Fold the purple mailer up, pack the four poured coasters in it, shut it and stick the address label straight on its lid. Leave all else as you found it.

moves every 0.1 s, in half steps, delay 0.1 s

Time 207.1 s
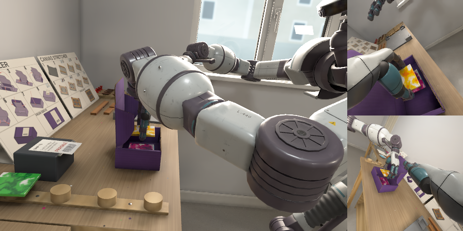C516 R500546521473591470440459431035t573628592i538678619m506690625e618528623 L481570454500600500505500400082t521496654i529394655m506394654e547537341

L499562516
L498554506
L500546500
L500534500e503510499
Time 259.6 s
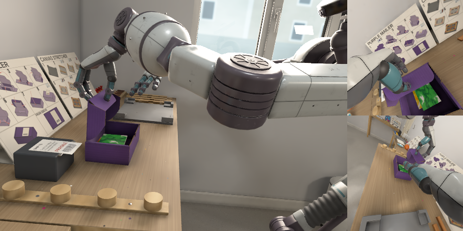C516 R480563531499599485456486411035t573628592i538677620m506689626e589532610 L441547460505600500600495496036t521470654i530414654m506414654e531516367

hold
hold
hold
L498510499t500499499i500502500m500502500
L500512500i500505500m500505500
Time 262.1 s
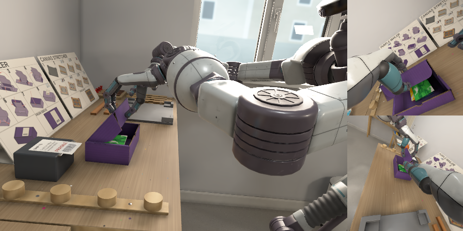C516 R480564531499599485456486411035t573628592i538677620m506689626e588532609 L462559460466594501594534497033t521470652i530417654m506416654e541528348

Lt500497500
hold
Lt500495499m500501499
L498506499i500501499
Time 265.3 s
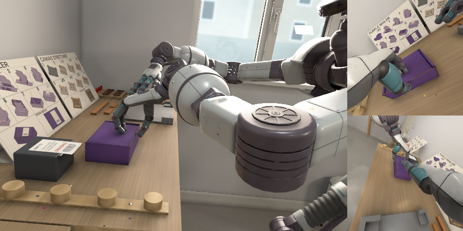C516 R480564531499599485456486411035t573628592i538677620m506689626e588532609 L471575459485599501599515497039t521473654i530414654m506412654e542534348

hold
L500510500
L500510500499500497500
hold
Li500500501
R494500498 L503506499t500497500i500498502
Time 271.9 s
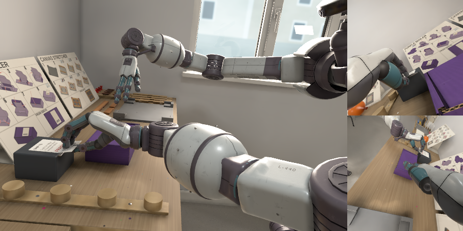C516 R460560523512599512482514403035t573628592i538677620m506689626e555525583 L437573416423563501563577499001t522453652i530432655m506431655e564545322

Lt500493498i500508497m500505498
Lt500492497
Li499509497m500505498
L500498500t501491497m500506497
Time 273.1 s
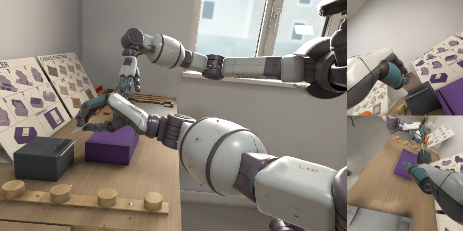C516 R460560523512599512482514403035t573628592i538677620m506689626e555525583 L449554416412547501547588500000t522451652i529435654m506434654e570543316

L526484501500500507500
L504494501t502482493i500513494m500507497
Lt502481493i499514494
Lt502480492i499515494
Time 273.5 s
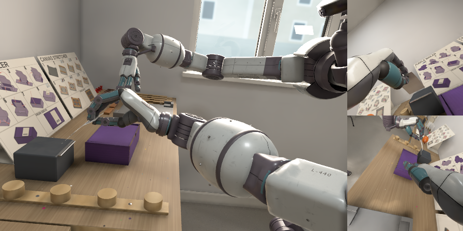C516 R460560523512599512482514403035t573628592i538677620m506689626e555525583 L453552416410544501544590500000t522450652i530435654m506434654e571544315

hold
L501500506t502479492
L502502543t501485494i498511495m501505498
L503502584t501489496i498508496m501503498e453522555
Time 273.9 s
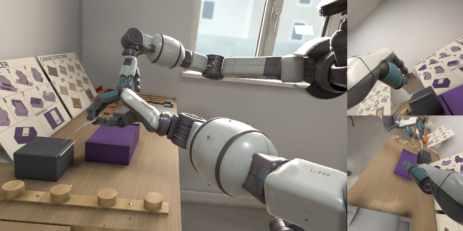C516 R460560523512599512482514403035t573628592i538677620m506689626e555525583 L453552419410544501544590500000t522450652i531436654m506434654e569545317

L503504609499502502500t501492497i498506497m500503499e441524571
L504504610t500494498i499505498m500502499e443524575
L507506607500500500500t500496499i500504498e446528582
L509506603t500497499i500503499m500502499e452526581
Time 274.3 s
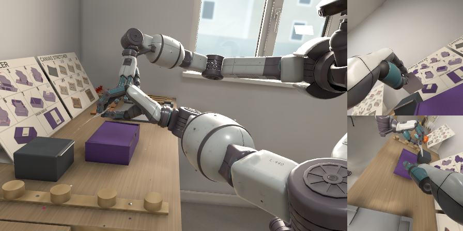C516 R460561524512599512482514403035t573628592i538677620m506689626e555525583 L453553440410543502543590499000t521451652i529435654m506434654e560549329

L515508591499500497500m500501499e461522570
L521508575t500498500m500501500e470518557
L529510564501500496500i500503499e480518547
R500498500 L533510554501502496500e484516540
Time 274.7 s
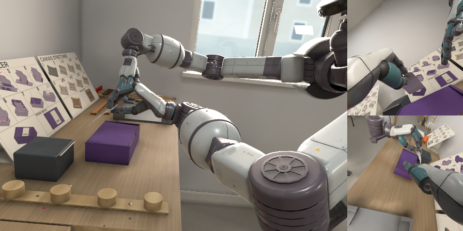C516 R460561523512599512482514403035t573628592i538677620m506689626e555525583 L457555458411545502545589499000t521452652i530435654m506434654e551554344

L523506533501500496500i500502499e491510523
hold
L499500502500500500500t500498499m500501499
hold
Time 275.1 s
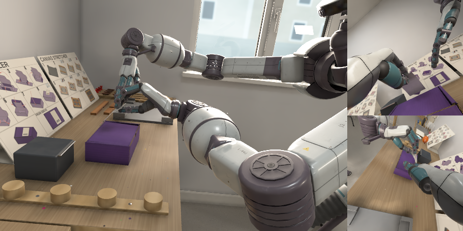C516 R460560524512599512482514403035t573628592i538677620m506689626e555525583 L461556464412547502547588499000t521452653i530435654m506434655e549556350

L502504501
L510520500i500502500
L516538499
L518540498e512518496
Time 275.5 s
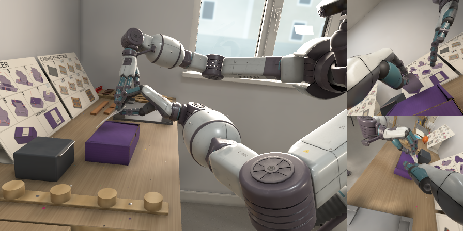C516 R460560524512599512482514403035t573628592i538677620m506689626e555525583 L462560464412547502547588499000t521452652i530435654m506434654e551559349

L517530500e507510497
L512516501
hold
L500500500
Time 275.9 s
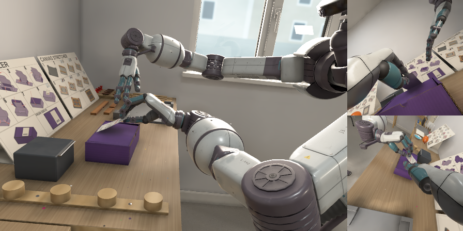C516 R460560523512599512482514403035t573628592i538677620m506689626e555525583 L465564464412547502547588499000t521453652i530435654m506434654e552560349

hold
R499502494 L501502498
R487510467501498503500 L506510499500502500500
R473520437501494506500 L512522501
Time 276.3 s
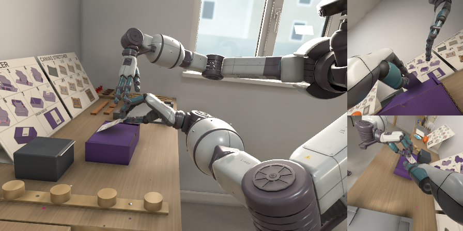C516 R459561521511599512482514403035t573628592i538677620m506689626e554525581 L466565464412547502547588499000t521453652i530435654m506434654e552561349

R467528421502490508500 L516528499500502500500
R467532421501486513500e470508455 L516526499500504500500
R471532429501482516500 L510516500
R475528441502480518500
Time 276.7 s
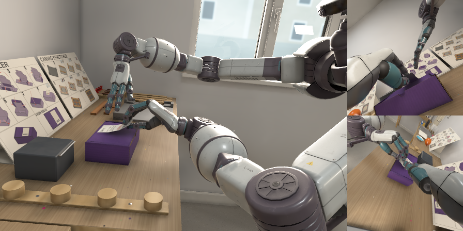C516 R452567505502599514491514401035t573628592i538677620m506689626e547527571 L468570464412547504546589498000t521453652i530435654m506434654e554563348

R476530450502476521500
R475526459501476523500
R482516473500484514500
hold
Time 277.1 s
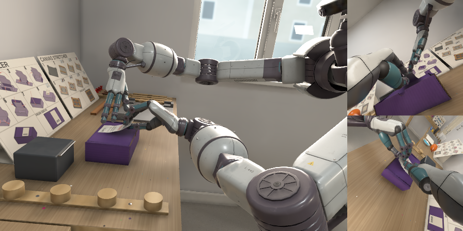C516 R447573496487598514505515401035t573628592i538677620m506689626e545530566 L468570464412547504547588498000t521453652i530435654m506434654e554563348

hold
hold
hold
hold
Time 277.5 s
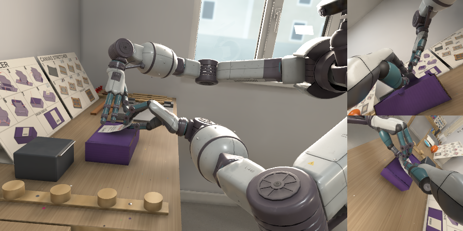C516 R447573496486598514505515401035t573628592i538677620m506689626e545531566 L468570464412547504547588498000t521453652i530435654m506434654e554563348

R499512497
R499524497 Lt501497499m500500501
R500530500
R499530504
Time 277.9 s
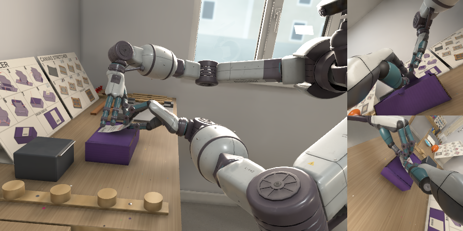C516 R446577495486598514505515401035t573628592i538677620m506689626e545533565 L468570464412547504547588498000t521453652i530435654m506433655e554563348

R500530507e505508506 L497500501
R502532508502500501500 L494498501i500503499m500502499
R500534507m501497504 L493498500
R500536507 L492498502
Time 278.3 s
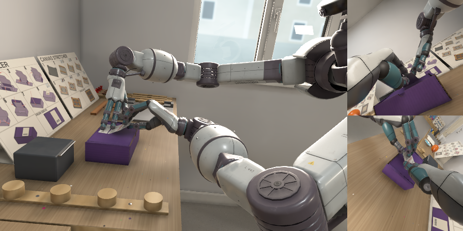C516 R447581497485598510504511401039t573628592i537679617m505694620e547535567 L468569464412546504546589498000t521453652i530435654m505434655e554563348

R498534506 L493502500
hold
Ri502496505m503492510
Ri502495506m503491511 L496502499
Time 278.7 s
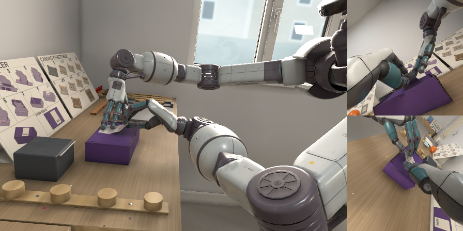C516 R447582497485599507504508400040t573628592i536681615m505696618e547537568 L467569464412547504546589498000t521453652i530435654m505434655e554563348

Ri503494507m503490512 Li500502499
Ri503494507m503490512 Lt500499500i500501500m500501500
Ri503494508m503489512 L496502499499500497500t500501500i500499500m500499500
Ri502493508m503489513 L496502499501500496500
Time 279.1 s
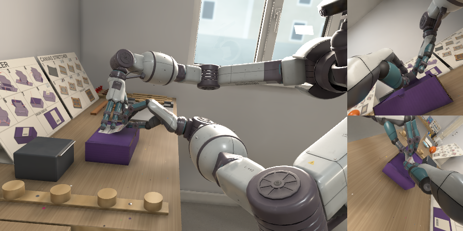C516 R447582497485599507504507400039t573628592i537680616m505695619e547537568 L467569464412547504547588498000t522453653i530434655m505434655e554563348

Ri502493508m503489513 L496502499501500496500t500501500i500499500m500498500e494492501
Ri503494506m503489513 L497502501499498494500t500501500i500498500
Ri502493508m504487515 L496500499499498494500t499504500i500497500m500497500
Rm504486515 L494502501500500490500t499509500i500491500m500492500
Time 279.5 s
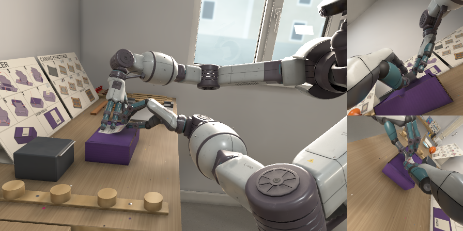C516 R446582497486599506504507400038t573628592i538679618m506693621e547537568 L467569464414550503550587498003t522455653i530432654m505432655e553562348

Ri502493508m503485516 L494502501500500486500t499511500i500491500m500491500
Ri502493508m503484517 L493498500499498477500t499510500
Ri502493507m503484517 L492496502498496467500t499507500e484474506
Rm503483517 L492496502499498463500
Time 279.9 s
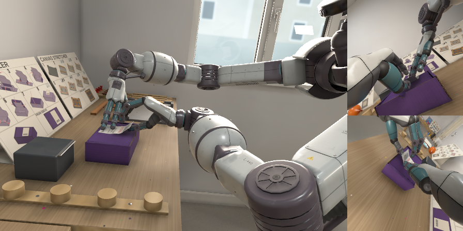C516 R447581496485599506504507400037t573628592i538677619m506692623e547537568 L467569464421561502561579498022t522466653i530424654m505423655e552561348

L493498500499498463500
Rm503483517 L494502501499500463500t498500501e482474509
Rm503483517 L496498502499500463500t498499501
Rm503482517 L502498501499500463500e482470509
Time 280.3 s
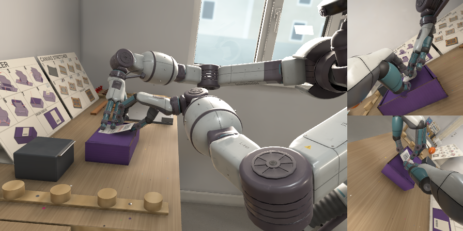C516 R446581496485599506504506400036t573628592i538677620m506691624e547537568 L467570464442582501582558499024t521467653i530423654m505423655e548554350

L506500502499500463500t499498500
Ri501495506m503482518 L516500501499500470500
Ri501495505m503482518 L520498502499500480500t500498500
L524500500500500493500t501497500
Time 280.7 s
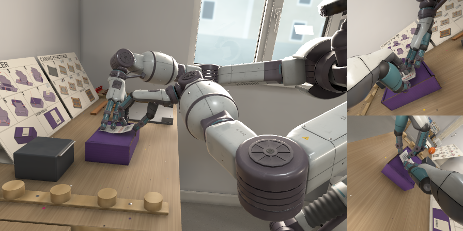C516 R447581496485599506504506400036t573628592i538676621m506691624e547537568 L470570464459591501591541498022t521466653i530423654m505423655e545550352

Ri501496505m503481518 L526502501501500503500t501496500e504500491
Ri500496505 L517504500
Ri500496504m503480519
hold
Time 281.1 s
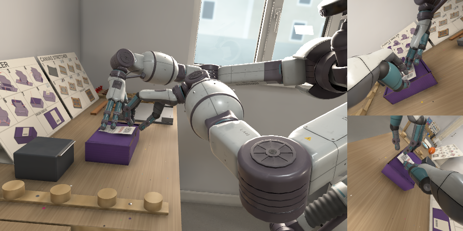C516 R447581496485599506504506400035t573628592i538676621m506691625e548537568 L475569464459591501591541499018t521462653i530423654m505423655e546550351

hold
Ri501497503
Rm503480519
Rm503479519 L494504501
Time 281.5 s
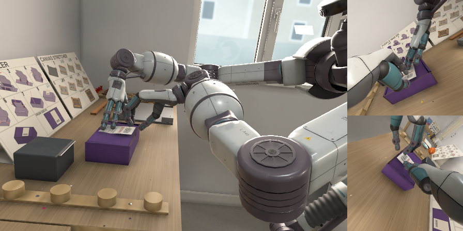C516 R447581496485599506505506400035t573628592i538676620m506691625e548537568 L475569464459591501591541499018t521461653i530423654m505423655e546550351

L492506502
Ri500498503
hold
Ri500498502m503479519
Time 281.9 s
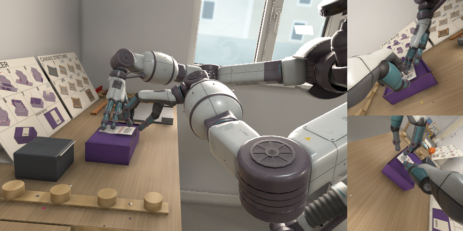C516 R447581496485599506505506400035t573628592i538676621m506690625e548537568 L474570464459591501591541499018t521461653i530423654m505423655e546550351

L496504502
R500528510519502496500m504478520 L497504498501504503500t500502500i500497501m500498500
R507528507520508489500i501499502 L497504486501510513500t500506500i500494501m500494500
R514526507519516484500 L500506471501516520500t500509500i500491500m500491500
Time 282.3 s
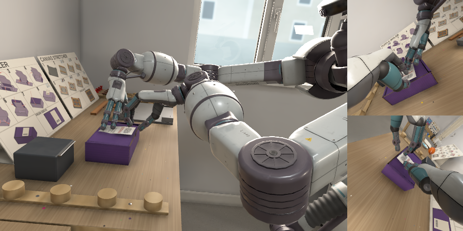C516 R447581496487599506503506400035t573628592i538676621m506690625e548537568 L474570463456590502589544496023t521463653i530420655m505420655e548551348

R518524505520518482500i501499501 L502508462501520523500
R518522505518518481500i500497503 L501510460502518521500e551502423
R517522504518516481500i500498501m503478520 L497516454504514515500e549498432
R517520504516516480500i500502497 L490522454503510509500e543500445
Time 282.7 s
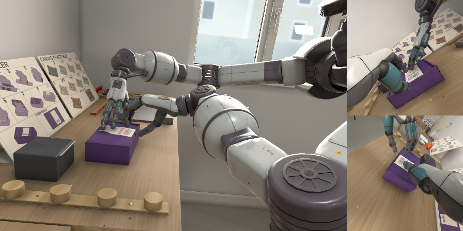C516 R451581495498600506492506401034t573628592i538674623m507690625e548537568 L475570455444583509581556486036t521470653i530414655m505413655e555551337

R518518502516516480500m502477520 L484530467
R520518502515514481500 L479530481
R527520504516508487500m501478520 L486518493
R534524507m501478519
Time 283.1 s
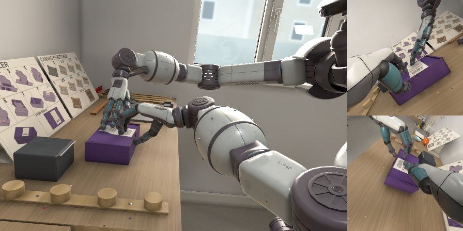C516 R455580494509599505482507402034t573628592i538676620m507689626e548537569 L472575449442581512579559484037t522471654i530414655m505413655e561552329

R540524506m503479519e510492517
R543524505i499501500m506479519e510492517 Lt499499500
R547524503e510494517 Lt499498500
R549526502m508481517
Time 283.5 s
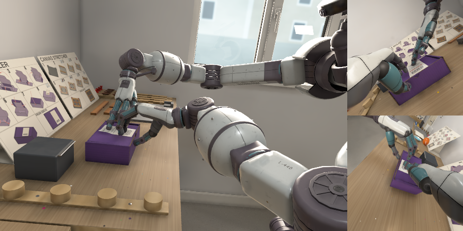C516 R463579495508600506479507402035t573628592i538678619m502687628e553537575 L472576449443581512579559484037t522471654i530414655m505413655e562552329

R549526502i500500499m509482517
R549524502i500501498m510483516 Lt500498499
R550526501i500500499m510483515
R549524500m511482516
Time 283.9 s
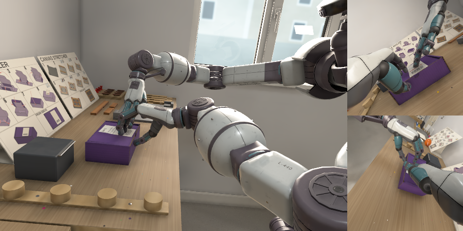C516 R473580495508600506479507403035t573628592i537678618m503688628e559538583 L472576449443581512580559484037t521471653i530414655m505413655e562552329

R549524500i500499501m510482515
R543524501m509483514
R529524500m509484514 Lt499497500
Rm509486513
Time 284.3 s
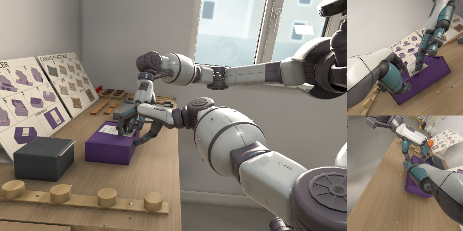C516 R480580495508600506479507403034t573628592i537677619m506687629e563539587 L472576449443581512580559484037t522471653i530414655m505413655e562552328

R506522502m508486512
Rm508487512
R504514501m508487512 L498496496498502499500t499500500i500498500m500498500
R497488501m508487512e473476479 L505476486497510493500t499504500i500494500m500494500
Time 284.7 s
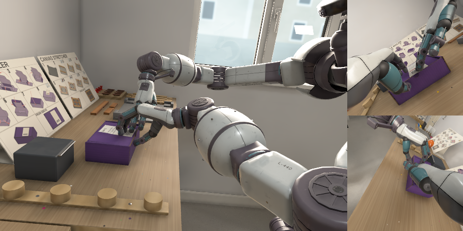C516 R480580495509599506479508403034t573628592i537677619m507688628e563539588 L472576449443581512580558484037t521471653i530414655m505413655e562552329

R491466499515494493500m507488511e469464478 L509450472496518488500t500509500i500491500m500491500
R494458498m504490509 L506428453496526485500t500512500i500490500m500490500
R498456511m499500500 L499420438494530484500t501512500i500489500m500490500e533398431
R498450545m493509492 L492418427496530485500t500511500i500489500m500489500e542390429
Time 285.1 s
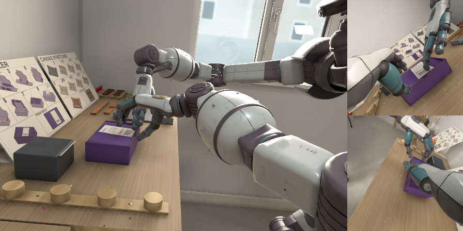C516 R479572496511599511481513403028t573628592i537677619m515676639e559533585 L473563440453587517581549468061t521483653i530401655m505401655e567536316

R498446577m492511490 L488424422497528486500t500511500i500489500m500489500
R498444591m494510490 L483434415496524488500t500511500i500490500m500489500
R498440588 L476440411497520491500t500511500i500490500m501490500
R498444588e524468529 L470450406499518494500t500511500i500489500m501490500
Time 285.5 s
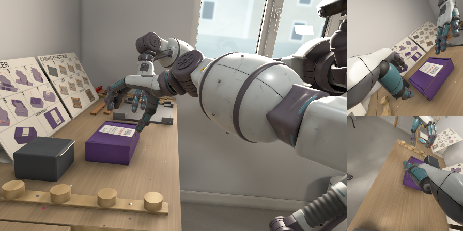C516 R479561511511599512482514403034t573628592i537677619m507688628e563529590 L471550425463591521578543454086t521495653i530389655m505388655e574521307

R497444585e522464528 L471460415499514497500t500511500i500490500m500489500
R497442585 L482476449501508498500t500511499i500490499m500489499
R497452578 Lt501509498m500490499
R497472547 Li500495499
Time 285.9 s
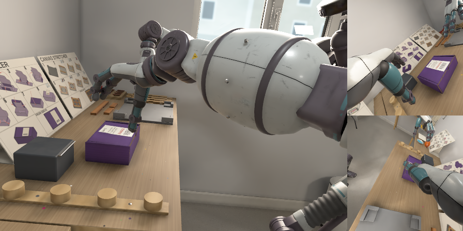C516 R478547531511599512482514403035t573628592i537677619m506689626e569522597 L466543411466591524574541447117t521511653i530374654m506373654e582513301

Li500496499
R498500499
Lt500501500
hold
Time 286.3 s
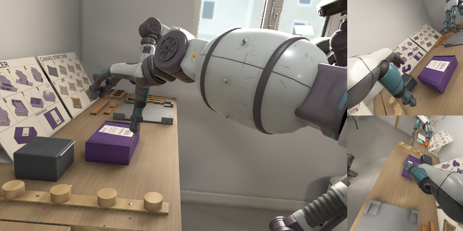C516 R478546533512599512482514403035t573628592i537677619m506689626e569521598 L466544412467591524574541447119t522513652i530370653m506370654e582513301

hold
L502500501
L503500499
hold
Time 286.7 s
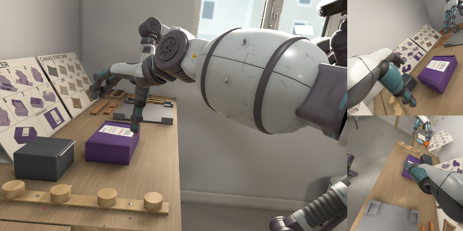C516 R478547533512599512482514403035t573628592i537677619m506689626e569521597 L467544412467591524574541447119t522514652i530370653m506370654e582513301

R501500498 L503500499
hold
hold
hold
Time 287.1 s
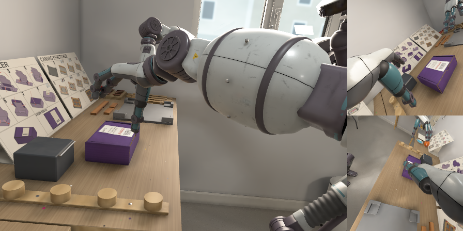C516 R478546533512599512482514403035t573628592i537677619m506689626e569521597 L467543412467591524574541447119t522514652i530370653m506370654e582513301

hold
hold
hold
hold
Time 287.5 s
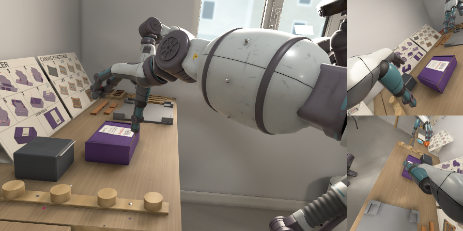C516 R478546533512599512482514403035t573628592i537677619m506689626e569521597 L467544412467591524574541447119t522514652i530370653m506370654e582513301

hold
hold
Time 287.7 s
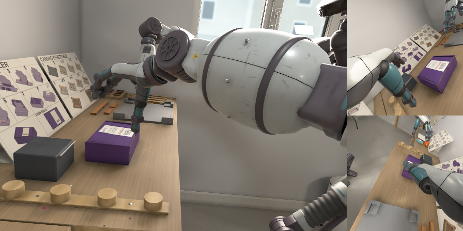C516 R478546533512599512482514403035t573628592i537677619m506689626e569521597 L467543412467591524574541447119t522514652i530370653m506370654e582513301

hold
hold
hold
hold
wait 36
done
